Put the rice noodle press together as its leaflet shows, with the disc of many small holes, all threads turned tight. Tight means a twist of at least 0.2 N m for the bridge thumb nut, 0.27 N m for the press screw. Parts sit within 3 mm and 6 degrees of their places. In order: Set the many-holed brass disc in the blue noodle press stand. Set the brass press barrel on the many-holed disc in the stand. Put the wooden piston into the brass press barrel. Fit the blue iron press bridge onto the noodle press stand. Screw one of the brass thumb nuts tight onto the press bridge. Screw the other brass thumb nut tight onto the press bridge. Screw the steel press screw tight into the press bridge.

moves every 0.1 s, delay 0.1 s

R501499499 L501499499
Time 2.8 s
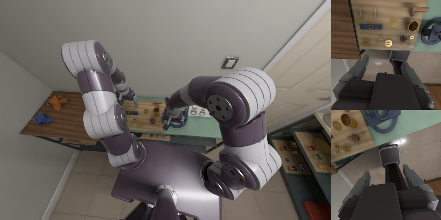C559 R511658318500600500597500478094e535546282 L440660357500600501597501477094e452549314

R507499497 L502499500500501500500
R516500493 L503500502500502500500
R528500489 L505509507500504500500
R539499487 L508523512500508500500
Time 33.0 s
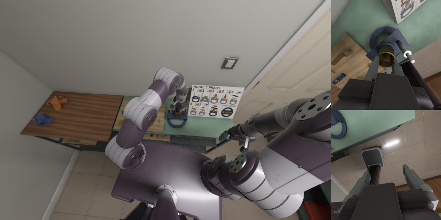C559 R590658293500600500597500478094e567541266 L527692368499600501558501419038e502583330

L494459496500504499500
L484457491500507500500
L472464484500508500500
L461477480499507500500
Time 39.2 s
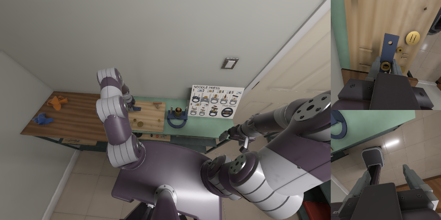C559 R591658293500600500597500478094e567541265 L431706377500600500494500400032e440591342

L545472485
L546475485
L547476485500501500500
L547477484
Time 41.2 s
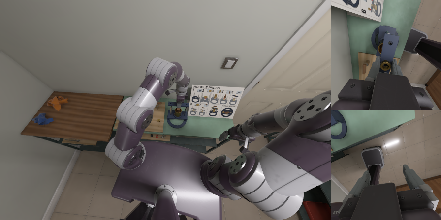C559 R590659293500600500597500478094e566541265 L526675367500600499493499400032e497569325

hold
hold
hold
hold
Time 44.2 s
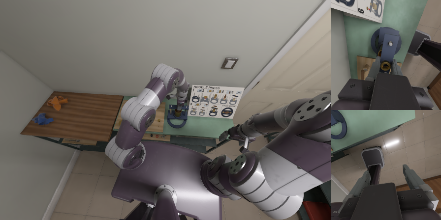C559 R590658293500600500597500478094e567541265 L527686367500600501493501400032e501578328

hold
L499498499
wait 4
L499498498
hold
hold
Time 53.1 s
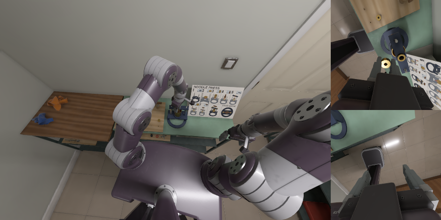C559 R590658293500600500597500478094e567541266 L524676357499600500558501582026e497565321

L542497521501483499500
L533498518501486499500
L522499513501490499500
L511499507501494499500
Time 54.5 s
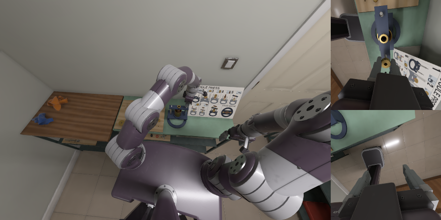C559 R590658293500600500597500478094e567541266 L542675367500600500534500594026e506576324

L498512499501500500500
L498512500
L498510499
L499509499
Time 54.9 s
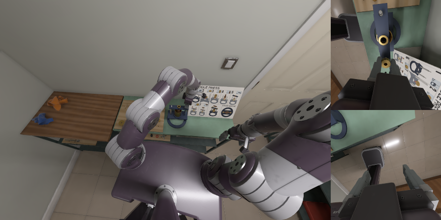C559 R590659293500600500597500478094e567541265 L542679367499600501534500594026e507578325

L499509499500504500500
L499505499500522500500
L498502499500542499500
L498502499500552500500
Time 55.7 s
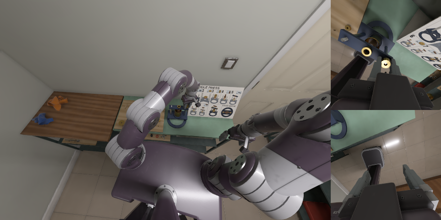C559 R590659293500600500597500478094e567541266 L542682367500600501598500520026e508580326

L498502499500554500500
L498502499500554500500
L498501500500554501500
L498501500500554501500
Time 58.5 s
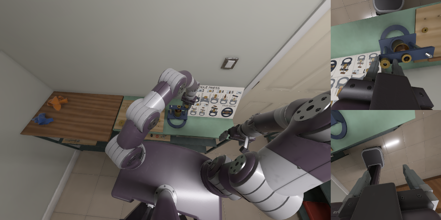C559 R590658293500600500597500478094e567541265 L542682367500600500410500543038e507581326

L499498498500477500500
L499499499501457500500
L499499500501447500500
L499499500500445500500
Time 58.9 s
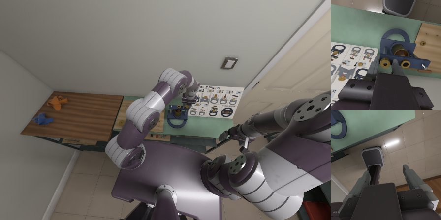C559 R590658293500600500597500478094e567541266 L542682367500600501400500501038e507580326

L499499499500445500500
L499499499500446500500
L499499499500445500500
L498499499500445500500
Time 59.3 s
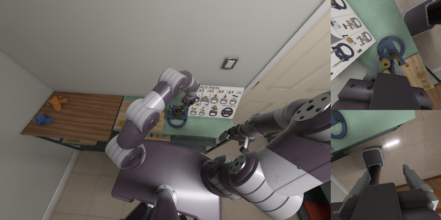C559 R590658293500600500597500478094e567541266 L542682367500600501431501428038e507580326

L498499499500445500500
L499499500500445500500
L499499500500445500500
L499499499501445500500
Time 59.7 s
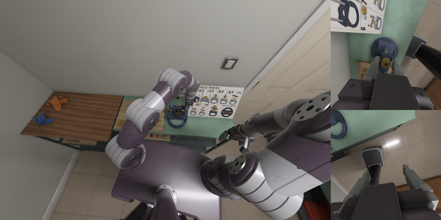C559 R590658293500600500597500478094e567541266 L542682367500600501507501400038e507580326

L499499499501445500500
L499499499500446500500
L499499499500445499500
L498500499500445499500
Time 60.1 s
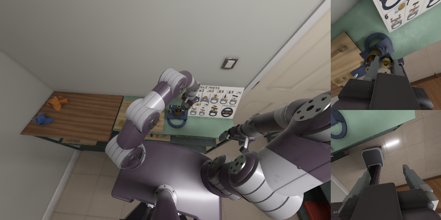C559 R590658293500600500597500478094e567541266 L542682367500600501577501437038e507580326

L498499499500445500500
L499499499500446500500
L499499499500446500500
L499499499500445500500
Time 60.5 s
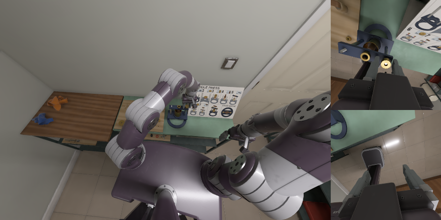C559 R590658293500600500597500478094e567541266 L542682367500600501599500513038e507580325

L499499499500445500500
L499499499501445499500
L499499500501445500500
L499499499500445500500
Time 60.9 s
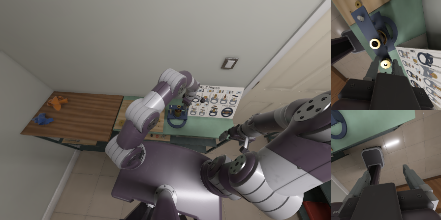C559 R590659293500600500597500478094e567541265 L542682367500600501557499582038e507581325

L499500499500446500500
L499499500501446500500
L498499499501445500500
L499499499501449499500
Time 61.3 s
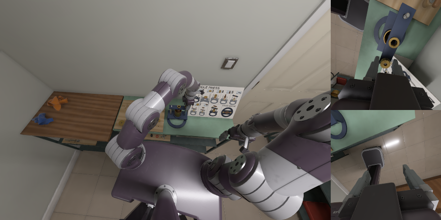C559 R590659293500600500597500478094e567541265 L542682367499600501479499598038e507581326

L499499499500468499500
L499499499500488500500
hold
L499499499500501500478
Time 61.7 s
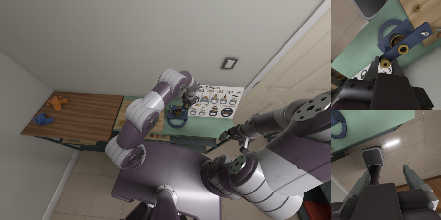C559 R590658293500600500597500478094e567541266 L542682367500600501443499582038e507581325

hold
hold
hold
L498499500500503500500
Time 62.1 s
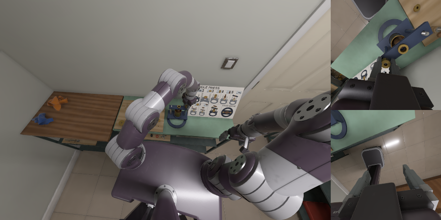C559 R590659293500600500597500478094e567541266 L542682367500600501444499583025e507581325

L498499500500522500500
L498499500500544500500
L498499500500554500500
L498499500500555500500
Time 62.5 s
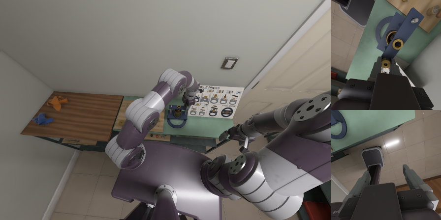C559 R590659293500600500597500478094e566541266 L542682367500600501483499599025e507581326

L498499500500555500500
L498499500500556500500
L498499500500556500500
L498499500500555500500
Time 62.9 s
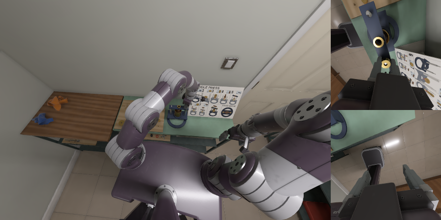C559 R590659293500600500597500478094e566541266 L542682367500600501561499580025e507581326

L498499500500555501500
L498499500500555501500
L498499500500556500500
L498499500500556500500
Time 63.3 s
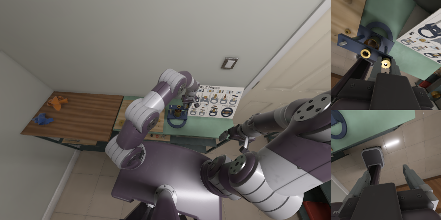C559 R590659293500600500597500478094e566541266 L542682367500600501599500510025e507581326

L498499500500555501500
L498499500500555500500
L498499500500555500500
L498499500501555500500
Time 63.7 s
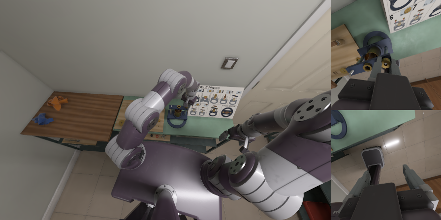C559 R590659293500600500597500478094e566541266 L542682367500600501575500434025e507581326

L498499500501555500500
L498499500500555501500
L498499500500555501500
L498499500500555500500
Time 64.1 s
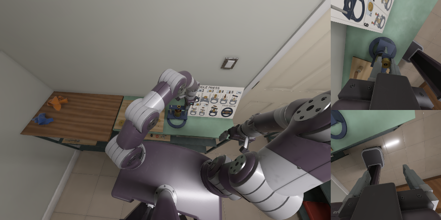C559 R590659293500600500597500478094e566541266 L542682367500600501503501400025e507581326

L498499500500556500500
L498499500500556500500
L498499500500555500500
L498499500500555500500
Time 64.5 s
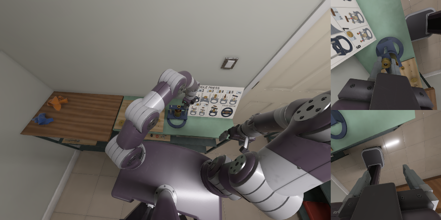C559 R590659293500600500597500478094e566541266 L542682367500600500428500430025e507581326

L498499500501555500500
L498499500501555500500
L498499500500555500500
L498499500500552500500
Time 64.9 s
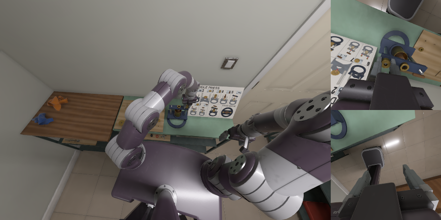C559 R590659293500600500597500478094e566541266 L542682367500600501400500505025e507581326

L498499500500532500500
L498499500500512500500
hold
hold
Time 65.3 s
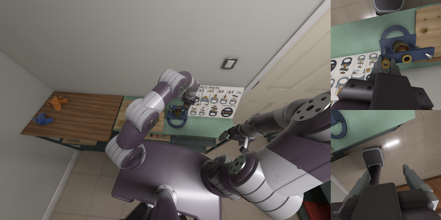C559 R590659293500600500597500478094e566541266 L542682367500600501410500543025e507581326

L498499500500500500513
hold
hold
hold
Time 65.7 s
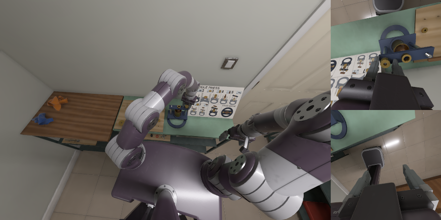C559 R590659293500600500597500478094e567541266 L542682367500600501410499543038e507581326

L499499498500496500500
L499499498500477500500
L499499499501457500500
L499499500501447500500
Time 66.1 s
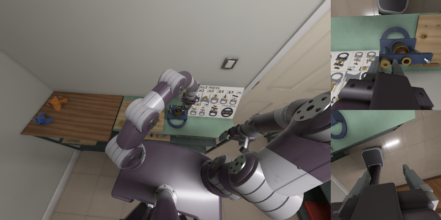C559 R590659293500600500597500478094e567541266 L542682367500600501402500521038e507581326

L499499499500445499500
L499500499500445499500
L499499499500445500500
L499499499500445500500
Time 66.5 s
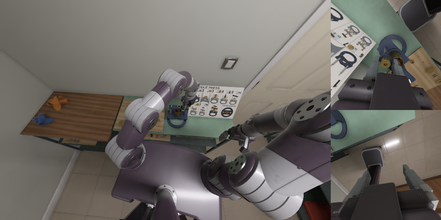C559 R590658293500600500597500478094e567541266 L542683367500600501418501443038e507581325

L499499499500445500500
L498499499500445500500
L499499500500446500500
L499499500500445500500
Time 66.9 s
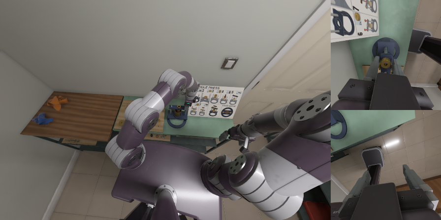C559 R590659293500600500597500478094e567541266 L542682367500600501487501401038e507581325

L499499499500445500500
L499499499500445500500
L499499499500445500500
L499499499500446500500
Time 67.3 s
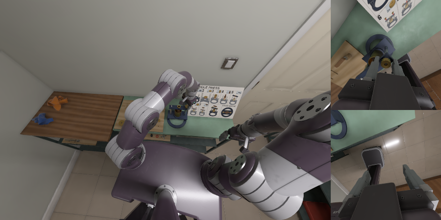C559 R590659293500600500597500478094e567541266 L542682367500600501564501423038e507581325

L498499499500446500500
L498499499501445500500
L499499500501445499500
L499499499500445499500
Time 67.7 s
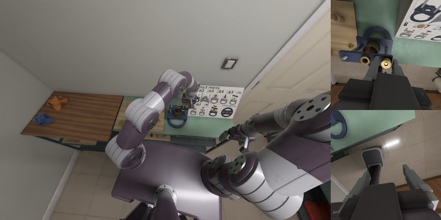C559 R590659293500600500597500478094e567541266 L542682367499600501600501494038e507581325

L499499499500445500500
L499499499500445500500
L499499500500446500500
L499499500501446500500
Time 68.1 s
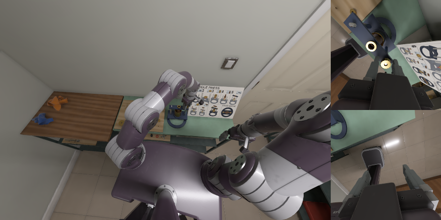C559 R590659293500600500597500478094e567541266 L542682367500600501572500569038e507581325

L499499499501445500500
L499499499500445499500
L499499499500445499500
L499499499501446500500
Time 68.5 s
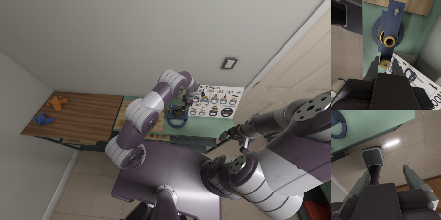C559 R590659293500600500597500478094e567541266 L542682367500600501498499600038e507581325

L499499499501449500500
L499499499500468500500
L498499499500489500500
hold
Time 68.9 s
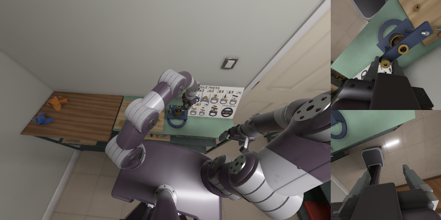C559 R590658293500600500597500478094e567541266 L542682367500600501443499582038e507581325

L499499499500500500478
hold
hold
hold
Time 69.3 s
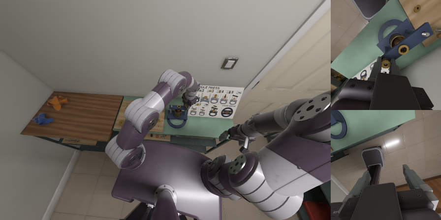C559 R590658293500600500597500478094e567541266 L542682367500600501443499582025e507581325

L499499500500504500500
L499499500500523500500
L499499500500543500500
L499499500500553499500
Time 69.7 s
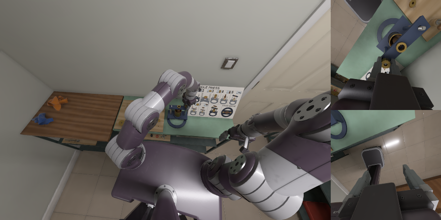C559 R590658293500600500597500478094e567541266 L542682367499600501463499593025e507582325

L499499500500555499500
L499499500500555500500
L499499499500555500500
L499499499500555500500
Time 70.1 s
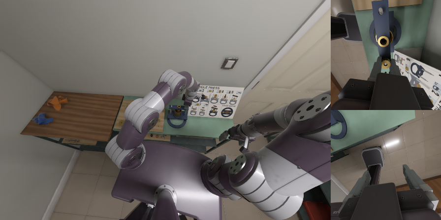C559 R590658293500600500597500478094e567541266 L542682367500600501543499590025e507581325

L498499499500555500500
L498499499500555500500
L498499499500555500500
L498499499500555500500
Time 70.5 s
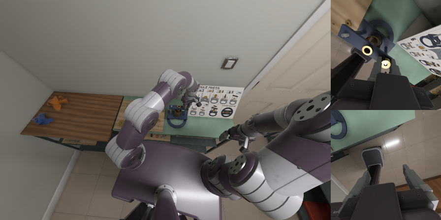C559 R590659293500600500597500478094e566541265 L542682367500600501595499530025e507581325

L498499499500555501500
L498499499500555501500
L498499499500555500500
L498499499500554500500
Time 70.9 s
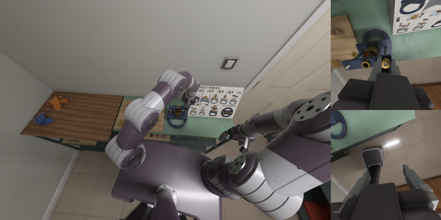C559 R590659293500600500597500478094e566541265 L542682367500600501587500450024e507581325

L498499499500554500500
L498499499500555500500
L498499499500555501500
L498499499500555501500
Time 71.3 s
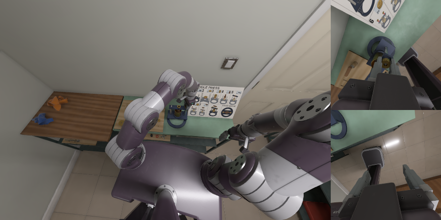C559 R590659293500600500597500478094e566541265 L542683367501600501523501403024e507581325

L498499499500555500500
L498499500500555500500
L498499500500555500500
L498499500500555500500
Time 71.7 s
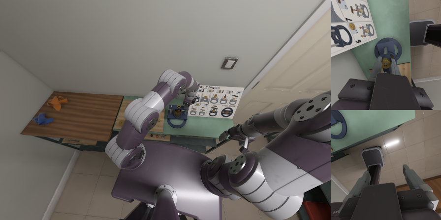C559 R590659293500600500597500478094e566541266 L542683367501600501444501417024e507581325

L498499500500555500500
L498499500500555500500
L498499500500555500500
L498499500500555500500
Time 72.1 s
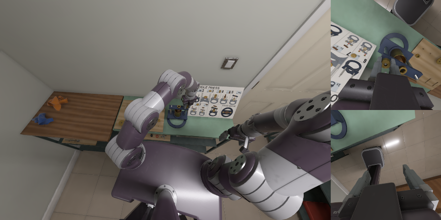C559 R590659293500600500597500478094e566541266 L542683367500600501401501484024e507582326

L498499500500551500500
L498499500500532500500
L498499500500512500500
hold
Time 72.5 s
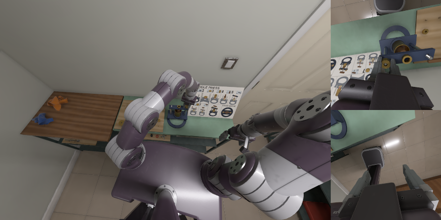C559 R590659293500600500597500478094e567541266 L542683367500600500409500542024e507582326

hold
L498499500501499500514
hold
hold
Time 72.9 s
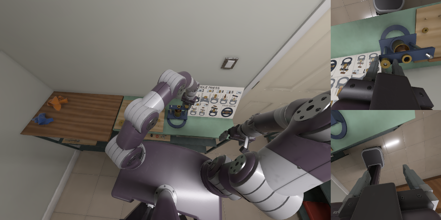C559 R590659293500600500597500478094e567541266 L541683367500600501410500543038e507582325

hold
L499499499500496500500
L499499499500477500500
L499499499500457500500
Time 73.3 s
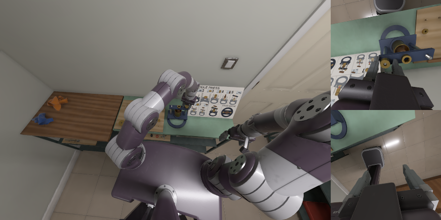C559 R590658293500600500597500478094e567541266 L541683367500600501407500537038e507581325

L499499499500447500500
L499499499500445500500
L499499499500445500500
L499499499500445500500
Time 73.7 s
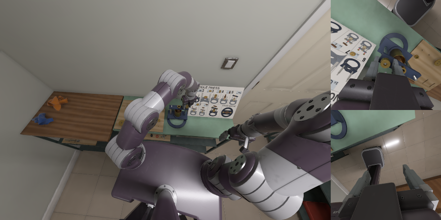C559 R590659293500600500597500478094e567541266 L542683367500600501408500461038e507582325

L499499500500445500500
L499499500500446500500
L499499499500445500500
L499499499500445500500
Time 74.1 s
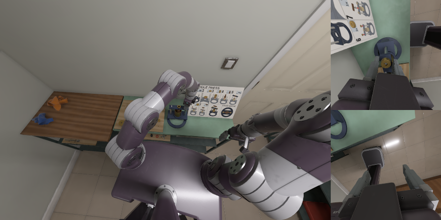C559 R590658293500600500597500478094e567541266 L542683367500600501466501406038e507582325

L499499499501445500500
L499499499501445500500
L498499499500446500500
L498500499500446499500
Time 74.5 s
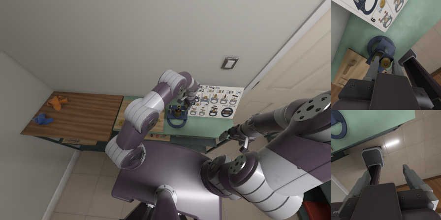C559 R590658293500600500597500478094e567541266 L542683367500600502546501411038e507582325

L499500500500445499500
L499499499500445500500
L499499499500445500500
L499499499500445500500
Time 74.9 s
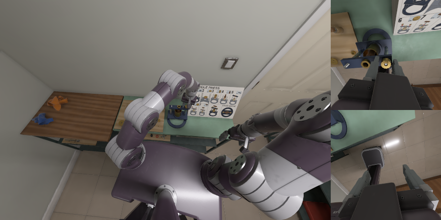C559 R590658293500600500597500478094e567541265 L542683367500600501596501474038e507582325

L499499499500446500500
L499499500501445499500
L499499500501445499500
L498499499500445500500
